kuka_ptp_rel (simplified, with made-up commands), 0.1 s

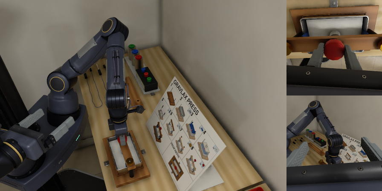R joints -16 -6 -33 103 62 94 66, 357 -175 497, 14 99 -7, 97 -13 19, 110. L joints 13 44 51 108 -55 69 98, 408 71 142, -1 0 -100, 54 -84 -1, 40. Torso joints 579. Base. Camera 774 -526 993, -30 68 -67, 93 36 -5

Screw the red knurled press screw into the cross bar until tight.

L: PTP_REL {A1 0.49, A2 0.11, A3 0.54, A4 0.13, A5 -0.22, A6 0.09, A7 -2.86}
L: GRIP(32.3)
